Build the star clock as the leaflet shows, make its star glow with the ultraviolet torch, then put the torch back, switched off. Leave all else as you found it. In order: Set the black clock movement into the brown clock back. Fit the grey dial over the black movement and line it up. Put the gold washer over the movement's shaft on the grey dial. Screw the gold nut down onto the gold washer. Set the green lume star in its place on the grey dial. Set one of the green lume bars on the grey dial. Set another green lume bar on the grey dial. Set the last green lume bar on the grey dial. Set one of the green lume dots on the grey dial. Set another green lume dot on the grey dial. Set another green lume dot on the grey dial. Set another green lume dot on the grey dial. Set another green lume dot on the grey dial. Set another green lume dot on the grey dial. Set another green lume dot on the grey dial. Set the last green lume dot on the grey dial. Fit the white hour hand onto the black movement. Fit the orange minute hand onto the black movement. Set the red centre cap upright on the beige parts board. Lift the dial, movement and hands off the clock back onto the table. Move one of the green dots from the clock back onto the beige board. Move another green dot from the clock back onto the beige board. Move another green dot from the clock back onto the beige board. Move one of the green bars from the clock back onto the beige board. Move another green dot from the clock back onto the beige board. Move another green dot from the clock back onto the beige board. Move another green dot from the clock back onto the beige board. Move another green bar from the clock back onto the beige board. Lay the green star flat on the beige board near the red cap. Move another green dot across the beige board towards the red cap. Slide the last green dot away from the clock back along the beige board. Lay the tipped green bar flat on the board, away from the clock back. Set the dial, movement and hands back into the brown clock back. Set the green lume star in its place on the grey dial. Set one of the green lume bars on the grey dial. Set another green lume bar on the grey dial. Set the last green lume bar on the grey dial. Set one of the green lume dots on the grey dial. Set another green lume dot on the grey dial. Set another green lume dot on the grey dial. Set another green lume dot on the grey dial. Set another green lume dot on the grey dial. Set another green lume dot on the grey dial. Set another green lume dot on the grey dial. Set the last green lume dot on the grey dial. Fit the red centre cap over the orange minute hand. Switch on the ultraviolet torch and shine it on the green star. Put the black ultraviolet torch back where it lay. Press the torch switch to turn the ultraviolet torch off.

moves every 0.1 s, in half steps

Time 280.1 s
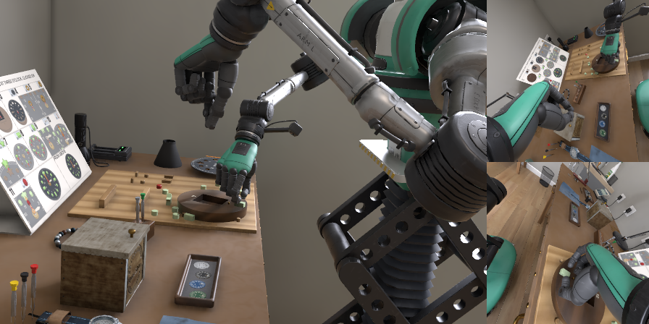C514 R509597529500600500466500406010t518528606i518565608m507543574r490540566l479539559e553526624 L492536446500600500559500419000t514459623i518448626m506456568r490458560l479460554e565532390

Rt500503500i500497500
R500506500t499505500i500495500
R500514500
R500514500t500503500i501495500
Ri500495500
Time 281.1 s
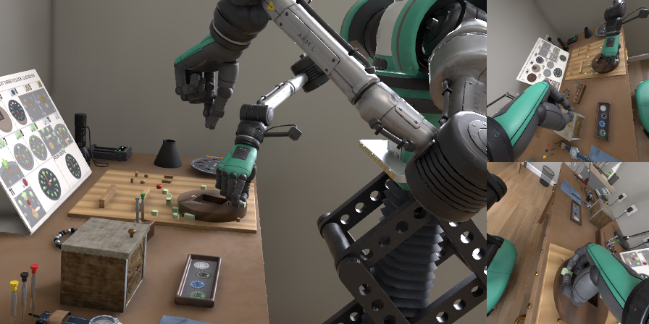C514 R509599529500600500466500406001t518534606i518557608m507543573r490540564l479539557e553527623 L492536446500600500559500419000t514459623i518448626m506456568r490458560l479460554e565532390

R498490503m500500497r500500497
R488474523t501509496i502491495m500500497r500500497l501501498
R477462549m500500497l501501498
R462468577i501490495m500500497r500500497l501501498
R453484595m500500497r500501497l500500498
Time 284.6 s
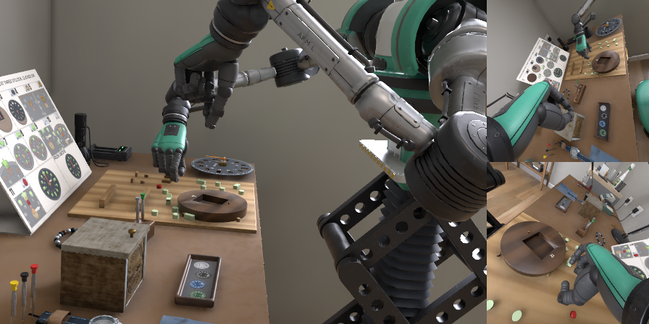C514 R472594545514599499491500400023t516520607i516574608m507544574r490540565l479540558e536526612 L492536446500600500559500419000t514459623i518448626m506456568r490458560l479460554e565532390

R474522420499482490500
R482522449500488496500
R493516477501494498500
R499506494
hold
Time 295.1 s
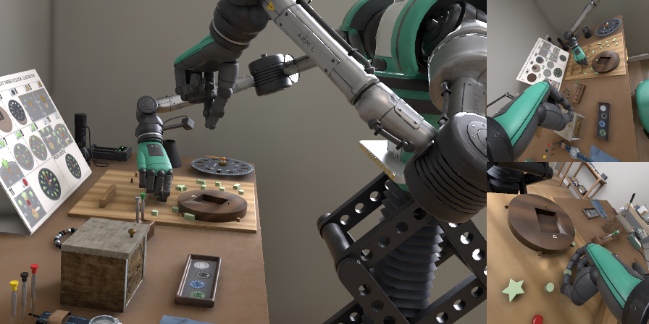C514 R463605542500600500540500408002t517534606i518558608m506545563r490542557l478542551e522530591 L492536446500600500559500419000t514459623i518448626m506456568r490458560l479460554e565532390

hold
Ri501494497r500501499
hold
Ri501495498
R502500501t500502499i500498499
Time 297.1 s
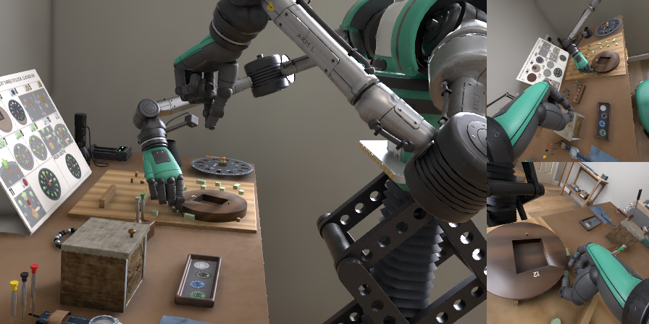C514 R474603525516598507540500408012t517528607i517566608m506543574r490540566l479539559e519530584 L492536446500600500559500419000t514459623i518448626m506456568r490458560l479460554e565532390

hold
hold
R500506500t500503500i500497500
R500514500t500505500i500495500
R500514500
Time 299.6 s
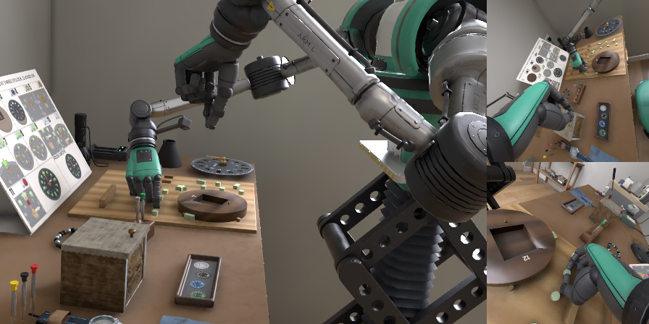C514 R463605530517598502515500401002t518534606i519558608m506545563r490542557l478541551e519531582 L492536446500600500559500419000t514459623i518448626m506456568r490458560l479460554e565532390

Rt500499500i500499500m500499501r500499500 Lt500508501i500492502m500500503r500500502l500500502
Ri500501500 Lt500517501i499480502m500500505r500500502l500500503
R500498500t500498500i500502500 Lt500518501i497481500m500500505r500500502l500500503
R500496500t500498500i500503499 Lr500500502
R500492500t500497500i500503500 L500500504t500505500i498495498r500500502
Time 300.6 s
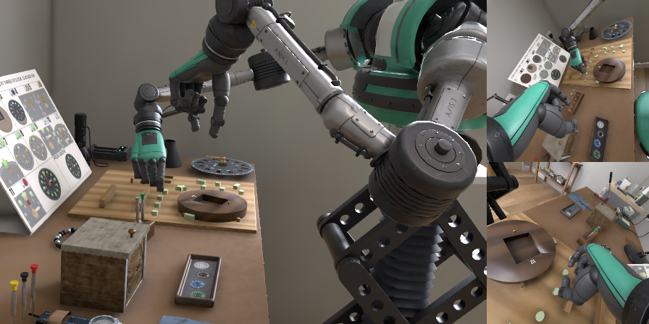C514 R465594536515599503513500401012t518528606i517566608m506543572r490540562l479539556e521527592 L489544466506600504567499426021t515477624i515428626m506456574r490460566l479461559e556536396

R537440596500508504500m500501503r500500502l500500503 L486572602509478494500
R544454612498510503500 L486576599509478494500
R546464616498512503500r500500502e573468595 L488580596510480492500
R545476617500512504500r500500502l500500501 L487584593511480493500
R544480619500510504500 L488586589511478493500
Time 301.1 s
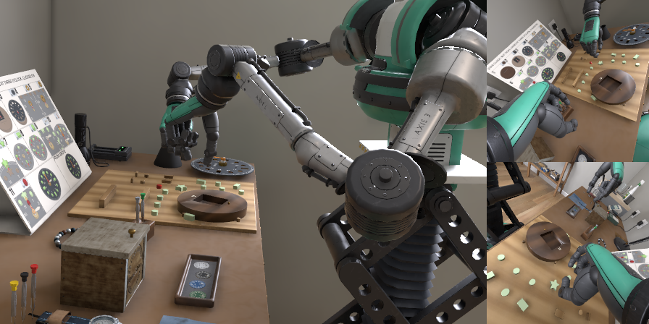C514 R475584565510599501504500400012t518528606i517566608m506544574r490540565l478539559e539519618 L485564491512598514579499439020t515477624i515428626m506456574r490460566l479461560e551548410

R546486620500510504500 L487590586510478495500
R546490620500510504500 L490596581510478495500
R547496618500510504500 L490602574510478495500
R547500618500510504500 L492604563510478495500
R545508617500510504500 L495588542509482496500
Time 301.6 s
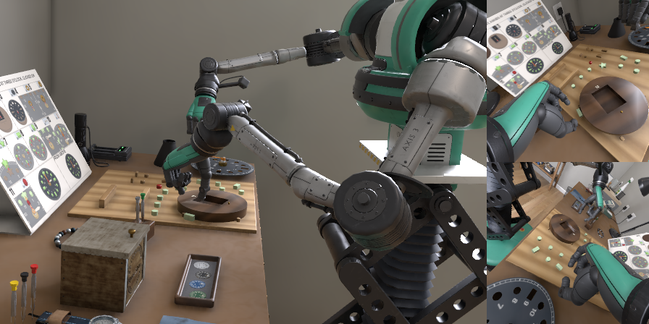C514 R487582596505600499494500400012t518528606i517566608m506544574r490540566l478539559e559511631 L483589511514596525589499455020t515477624i515428626m506456574r490460566l479461560e554559425

R542516618501510506500 L499564521507488500500
R543528613501510506500 L500536504504494500500
R541540605502510504500
R529546574501508503500
R516546543501506503500
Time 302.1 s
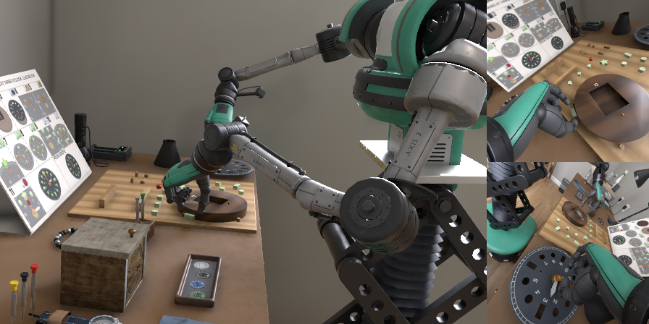C514 R496591621500600499486499401012t518528606i517566608m506544574r490540566l478539559e569506634 L483595512513595528591500458020t515477624i515428626m506456574r490460566l479461560e557562428

R505528515
R502510504
hold
hold
L503506502500498500500
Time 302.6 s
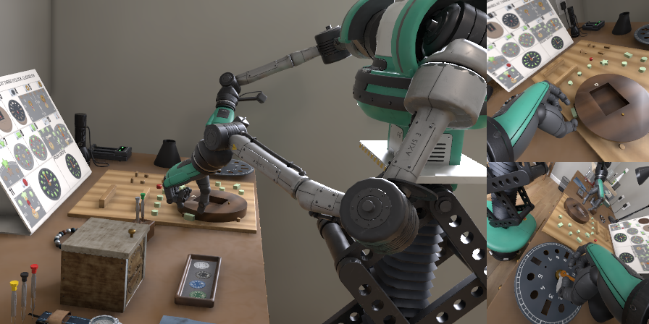C514 R497594622500600500486500401012t518528606i517566608m506544574r490540566l478539559e568507634 L483595512513595528591500458020t515477624i515428626m506456574r490460566l479461560e557562428

L506512506
L504514505
L502512501
L503508499
L507504497
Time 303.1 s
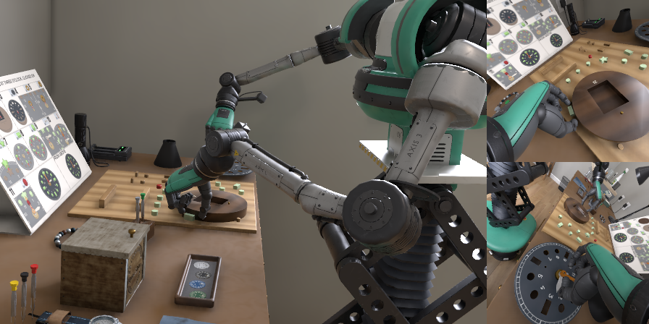C514 R497594622500600500486500401012t518528606i517566608m506544574r490540566l478539559e568507634 L484598513513595528591500459020t515477624i515428626m506456574r490460566l479461560e558563428

L510500495
L514498492
L515500491
L515500491
L508496495
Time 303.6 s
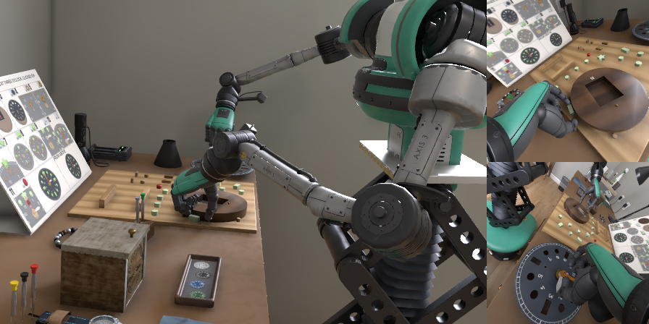C514 R497594622500600500486500401012t518528606i517566608m506544574r490540566l478539559e568507634 L487598511513595528591500459020t515477624i515428626m506456574r490460566l479461560e561563426

L500494500
L492490505
L491488506
L492490505
hold
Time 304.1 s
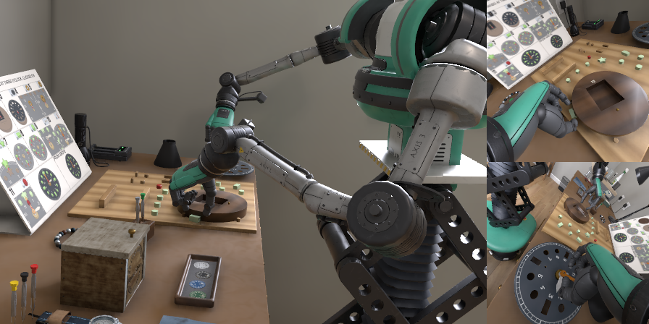C514 R497594622500600500486500401012t518528606i517566608m506544574r490540566l478539559e568507634 L485596512513595528591500459020t515477624i515428626m506456574r490460566l479461560e560562427

hold
hold
L498504499510498495500
L497508498520494491500
L496512495522494490500
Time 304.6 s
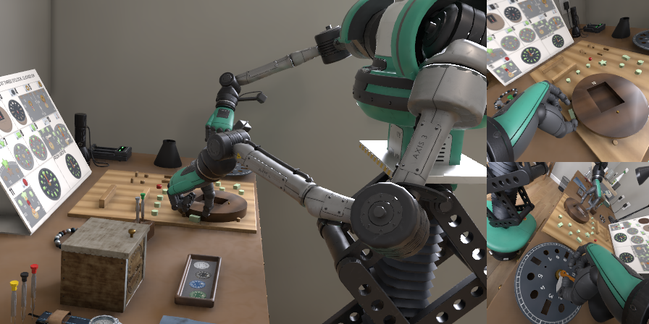C514 R497594622500600500486500401012t518528606i517566608m506544574r490540566l478539559e568507634 L485597512516592537592500461020t515477624i515428626m506456574r490460566l479461560e561563426

L499512494519496493500
L500514496512498496500
L501514498
L500510500
L500506500
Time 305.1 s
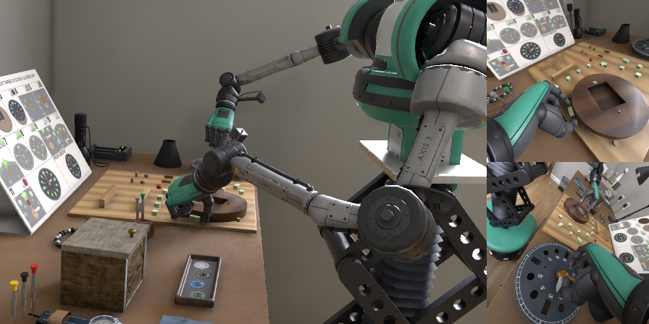C514 R497594622500600500486500401012t518528606i517566608m506544574r490540566l478539559e568507634 L485600512518588543593500462020t515477624i515428626m506456574r490460566l479461560e563563425

hold
L500502500
hold
hold
L502498501t500499500i500502500
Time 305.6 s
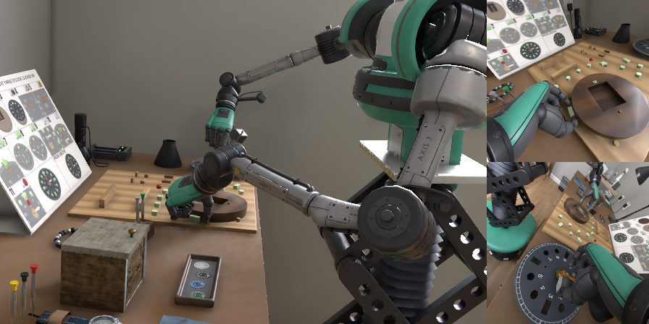C514 R497594622500600500486500401012t518528606i517566608m506544574r490540566l478539559e568507634 L485600512518588543593500462020t515477624i515428626m506456574r490460566l479461560e563563425

Lt500497500i500504500
hold
L500500500t500497500i500504500
Lt500497500i500504500
Li500504500
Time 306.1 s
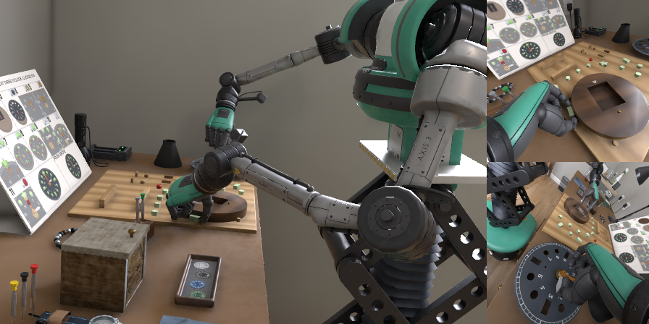C514 R497594622500600500486500401012t518528606i517566608m506544574r490540566l478539559e568507634 L485600512518588543593500462013t515473624i515434626m506456574r490460566l479461560e563563426

Lt500498500i500504500
Lt500497500i500504500
L500496500i500504500
L500492500i500505500
L500484500i500505499l500500499
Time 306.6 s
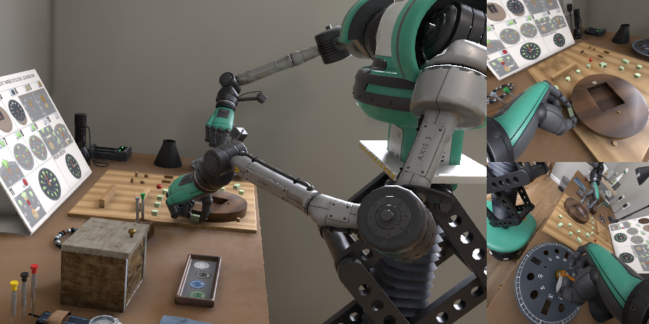C514 R497594622500600500486500401012t518528606i517566608m506544574r490540566l478539559e568507634 L485599512518588543593500462010t515472624i515437626m506456574r490460566l479461560e563563425

L498476499497500501500t500492498i501509497m500500498r500500497l500500498
L490462501490508505500t501488496i502512495m500500497l500500497
L478450505479518511500i502511496m500500497r500500497
L459452513465532518500t501486497i502513496m500500497r500500497l501499497
L443460516454542528500t501487497m500500497r500500497
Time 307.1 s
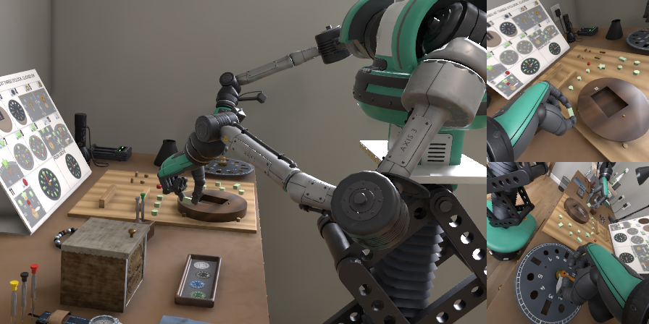C514 R497594622500600500486500401012t518528606i517566608m506544574r490540566l478539559e568507634 L479590512514596523585500448009t515471624i515439625m506456570r490460562l479460556e553560427

L433470517450546535500m500500497r500500497l501499498
L429482515451546541500m500500497r500500497l500500498
L432494512457546544500
L433504510461546549500m500500497r500499497l500500498
L436514508466546552500
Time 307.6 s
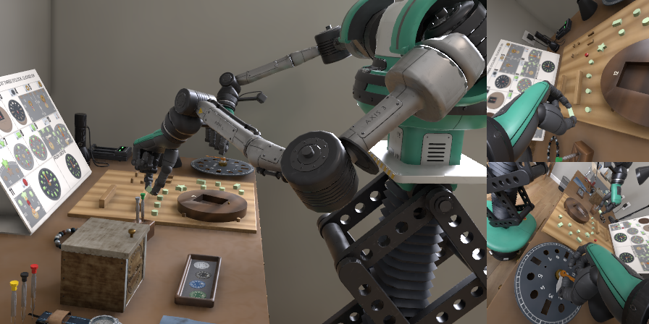C514 R497594622500600500486500401012t518528606i517566608m506544574r490540566l478539559e568507634 L459587514477596483556499417009t515471624i515439625m507456566r490459558l479460553e535549435

L437522506471546555500m500500497l500499498
L441534504476546558500
L448544501479544557500m500499498r499499499
L467546496485536547500
L484540495493526534500
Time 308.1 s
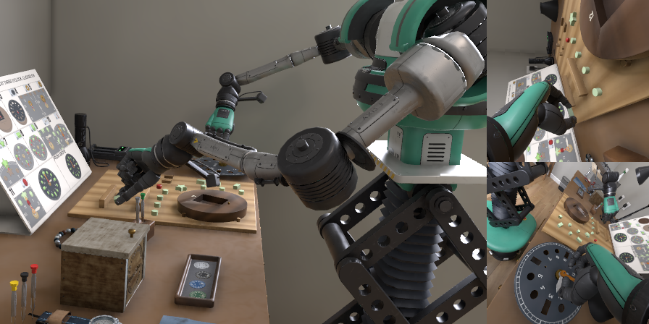C514 R497594622500600500486500401012t518528606i517566608m506544574r490540566l478539559e568507634 L445596514431571483523498403009t515471624i515439625m507455563r490458556l478459551e534548434

L497532498498514518500r500498499l500499500
L502522501
L503514502502502501500
L502510501
hold
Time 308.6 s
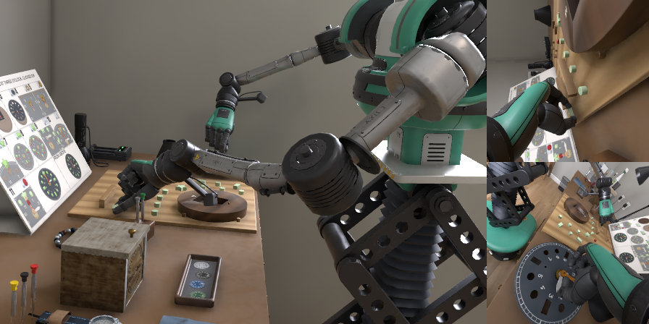C514 R497594622500600500486500401012t518528606i517566608m506544574r490540566l478539559e568507634 L444600514427567486519500402009t515471624i515439625m507455563r490457556l478458551e536550434

hold
hold
L500500500
L500502500
hold
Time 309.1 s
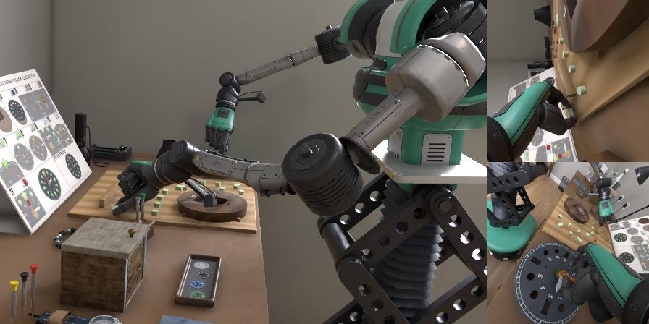C514 R497594622500600500486500401012t518528606i517566608m506544574r490540566l478539559e568507634 L444601514427567486519500402009t515471624i515439625m507455563r490457556l478458551e536550434

L500502500
hold
hold
hold
Lt500493498i501506498
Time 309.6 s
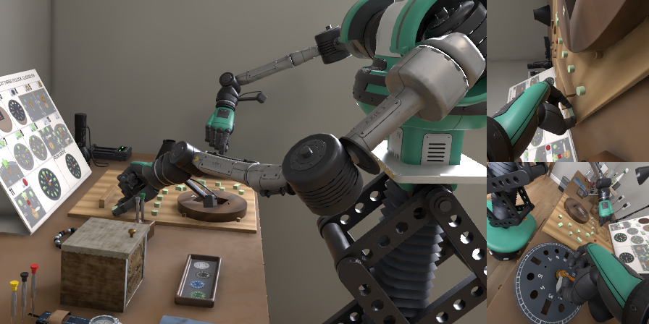C514 R497594622500600500486500401012t518528606i517566608m506544574r490540566l478539559e568507634 L444601514427567486519500402009t515471624i515439625m507455563r490457556l478458551e536550434

L500498500t501500500i500501500
Lt500501500i500499500
Lt500502500i500499500
L501496498t500502500i500498500
L501494498t500503500i500497500
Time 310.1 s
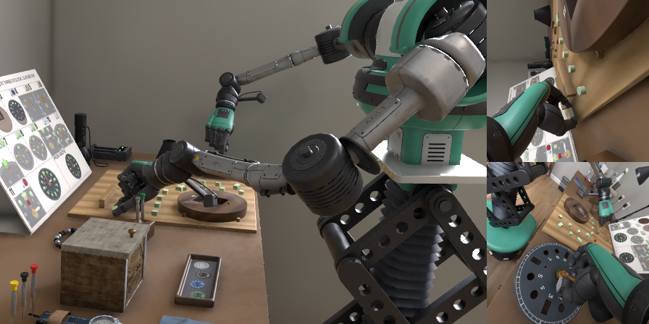C514 R497594622500600500486500401012t518528606i517566608m506544574r490540566l478539559e568507634 L444600514427567486519500402013t515474624i515436626m507455563r490457556l478458551e536550434

L500490500t500504500i500494500m500502503r500502504l501502502
L500486500t500502500m500502505l500501503
L500476500m500501508r500502507l501502505
L504466498500498500500r500500504l500501503
L519452493500492500500m500500503r500500504
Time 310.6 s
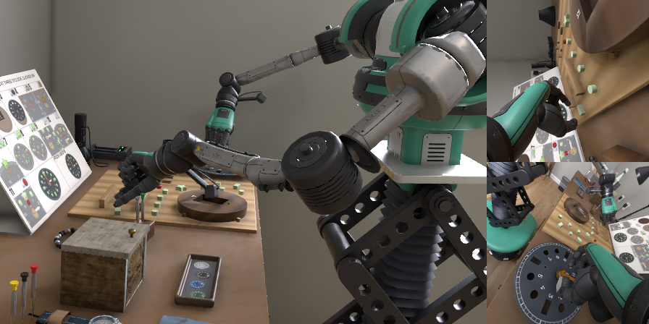C514 R497594622500600500486500401012t518528606i517566608m506544574r490540566l478539559e568507634 L445594514427567485520500402018t515476624i515431626m507457571r490459562l478460556e535549433

L539444486500486500500m500500502r500500502l500500502
L566446480500476500500m499500502r500500502
L588456472499468497500r500500502
L599468465499462497500m500500502l500500502
L603476463499460497500r500501501e552532488
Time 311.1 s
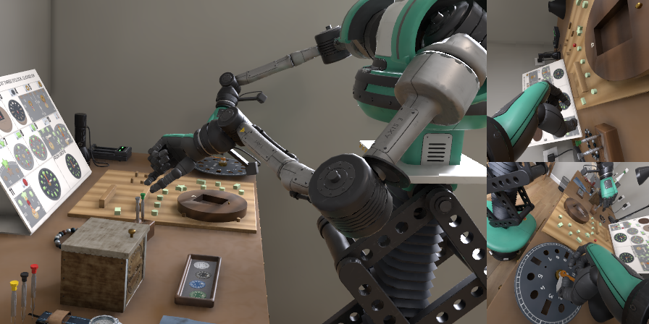C514 R497594622500600500486500401012t518528606i517566608m506544574r490540566l478539559e568507634 L465583507434568469543500410018t515476624i515430626m506457573r490459565l478460558e545555427

L605486464499460497500r500501501l501500501
L605492464499460497500l501501501
L605500464501460498500
L605504464500462500500
L604510465498462499500
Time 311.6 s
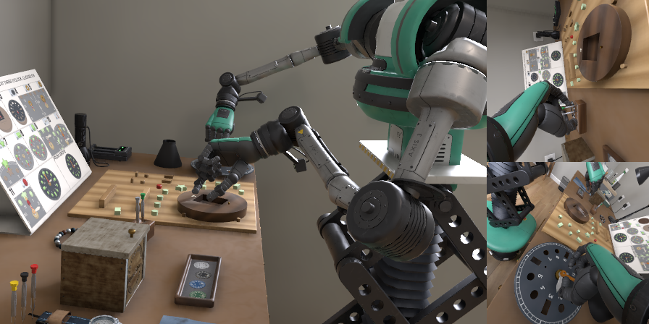C514 R497594622500600500486500401012t518528606i517566608m506544574r490540566l478539559e568507634 L493582497448569450570501429018t515476624i515431626m507457574r490460566l479461560e560562425

L604518465499460497500e554520508
L599532465499460497500
L590542469499462497500
L565546479499470497500
L535542489498478499500
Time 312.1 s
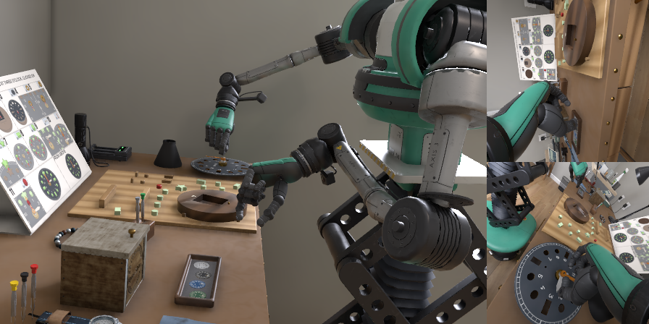C514 R497594622500600500486500401012t518528606i517566608m506544574r490540566l478539559e568507634 L515591489467571438588500453018t515476624i515431626m507457574r490460566l479461560e574566427

L514528497498488499500
hold
hold
hold
R501506498
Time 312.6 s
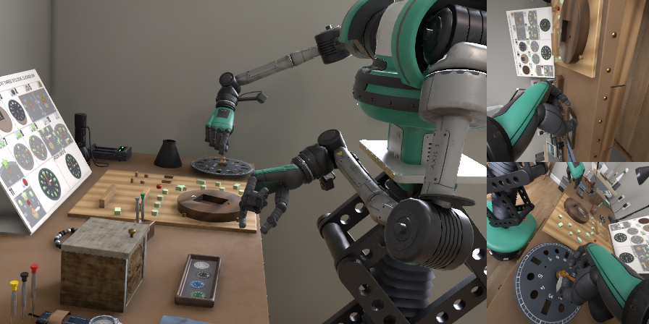C514 R497594622500600500486500401012t518528606i517566608m506544574r490540566l478539559e568507634 L516593489469571436590499456018t515476624i515431626m507457574r490460566l479461560e576567428

R500514496500498500500
R500518496
R501516498
R500512500
R500508500 L501500498
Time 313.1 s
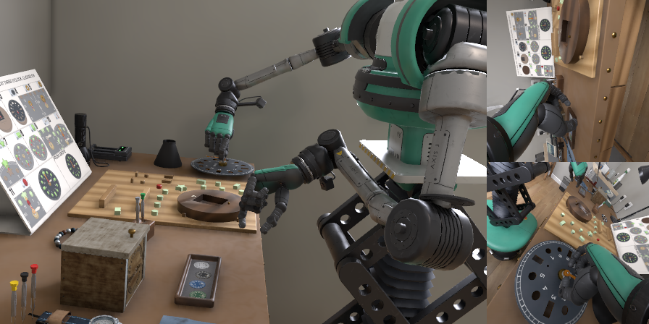C514 R497598621500600500486500401012t518528606i517566608m506544574r490540566l478539559e567509633 L516593489469571436590499456018t515476624i515431626m507457574r490460566l479461560e576567428

hold
hold
hold
Rt500505500i501495500
R500498500
